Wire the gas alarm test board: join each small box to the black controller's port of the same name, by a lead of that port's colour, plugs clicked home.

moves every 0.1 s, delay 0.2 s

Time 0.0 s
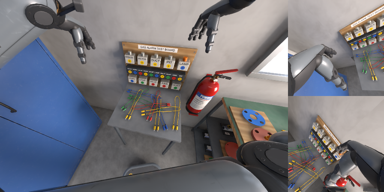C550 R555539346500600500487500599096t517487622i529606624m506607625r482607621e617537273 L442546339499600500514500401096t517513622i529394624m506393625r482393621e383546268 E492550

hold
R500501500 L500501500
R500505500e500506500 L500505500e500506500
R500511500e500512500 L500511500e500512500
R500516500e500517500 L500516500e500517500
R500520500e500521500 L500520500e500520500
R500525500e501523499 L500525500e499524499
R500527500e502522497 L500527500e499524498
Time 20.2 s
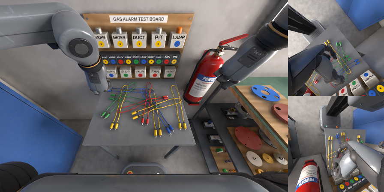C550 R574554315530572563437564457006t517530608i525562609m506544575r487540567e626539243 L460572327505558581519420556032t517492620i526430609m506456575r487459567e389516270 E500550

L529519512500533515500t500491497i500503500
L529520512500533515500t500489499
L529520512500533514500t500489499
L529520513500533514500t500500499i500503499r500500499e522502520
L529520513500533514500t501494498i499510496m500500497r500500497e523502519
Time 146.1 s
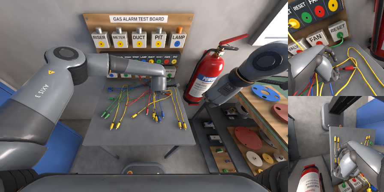C550 R577582315530572563437564457007t517530607i525563609m506544575r487540567e622524226 L533623360529595509509507401006t517470607i525438609m506456575r487460567e444541308 E500550

L507506497
L509507495500501500500
L509507495
L507509496
L503511498
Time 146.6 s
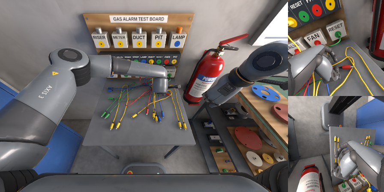C550 R577582315530572563437564457007t517530607i525563609m506544575r487540567e622524226 L536625358529595509508507401006t517470607i525438609m506456575r487460567e447543308 E500550

L501511500
L501509500
L501505500
hold
hold
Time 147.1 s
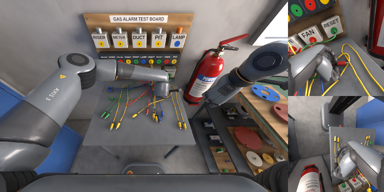C550 R577582315530572563437564457007t517530607i525563609m506544575r487540567e622524226 L538630358529595509508507401006t517470607i525438609m506456575r487460567e449546308 E500550

Lt500500501
hold
Lt500501501
L500503500t500496500i499505500
L500504500
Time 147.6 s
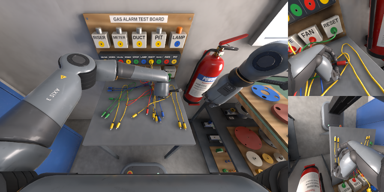C550 R577582315530572563437564457007t517530607i525563609m506544575r487540567e622524227 L538630358530595508508506401006t517470607i525438609m506456575r487460567e449546308 E500550

hold
Lt500497500i499505500
L499501501i500499500
L500497501t500497501i500499500
L501489501t500496500
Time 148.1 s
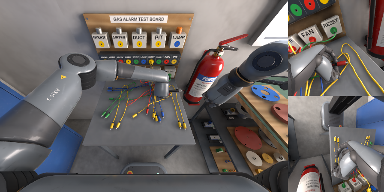C550 R577582315530572563437564457007t517530607i525563609m506544575r487540567e622524227 L538630358530595508508506401001t517467607i525444609m506456575r487460567e449546308 E500550

L501480500t500496500
L501476499t500495500
L502476499t500496500
L502482500t500496500
L501492500t500501500i500501500
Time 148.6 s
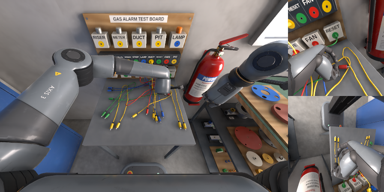C550 R577582315530572563437564457007t517530607i525563609m506544575r487540567e622524226 L538622358529595509508507401000t517462608i525442609m506456575r487460567e448540308 E500550

Lt501495497i500507497m500500498r500500498
Lt500498500i500503500m500499500r500499500
Lt500501500i500502500m500500501r500500501
Lt500511502i501493501m500500501r500500501
Lt500512501i501492500
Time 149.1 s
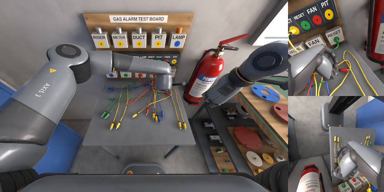C550 R577582315530572563437564457007t517530607i525563609m506544575r487540567e622524226 L539618358529595509508507401000t517458607i525445608m506456574r487460566e447539308 E500550

Lt500509500
hold
hold
hold
hold
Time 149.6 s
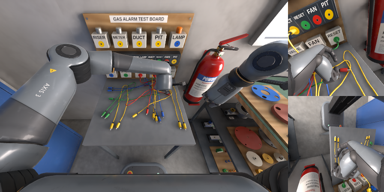C550 R577582315530572563437564457007t517530607i525563609m506544575r487540567e622524226 L539618358529595509508507401006t517470608i525437609m506456575r487460567e447539308 E500550

L499508501499505501500
L497516502498510502500
L496519503497512502500
L497519503497512502500
L499516501498508501500
L501513499
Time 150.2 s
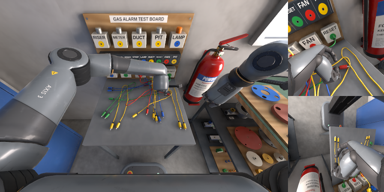C550 R577582315530572563437564457007t517530607i525563609m506544575r487540567e622524226 L538625358528596502493504400006t517470608i525437609m506456575r487460567e445544308 E500550

L502511499
L501509499
L500505500
hold
hold
